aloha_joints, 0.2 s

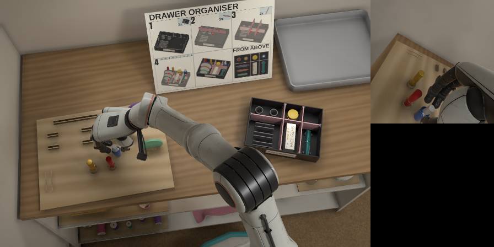R joints -15 25 107 45 37 -98, 612 259 79, 1 0 -100, 50 87 0, 28, tips 22 42 177, 34 91 178, 9 91 178, -14 57 94, -30 56 85. Torso joints 490. Base. Camera 55 246 1391, 38 -15 -91, -39 -92 -1
[-0.258, 0.438, 1.861, 0.780, 0.641, -1.715, 0.20, 0.022, 0.042, 0.177, 0.034, 0.091, 0.178, 0.009, 0.091, 0.178, -0.014, 0.057, 0.094, -0.030, 0.056, 0.085, 0.490, 0.000, 0.000, 0.000]

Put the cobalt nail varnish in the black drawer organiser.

[-0.257, 0.440, 1.859, 0.781, 0.643, -1.717, 0.17, 0.021, 0.044, 0.177, 0.033, 0.089, 0.178, 0.008, 0.089, 0.178, -0.014, 0.057, 0.094, -0.030, 0.055, 0.085, 0.490, 0.000, 0.000, 0.000]
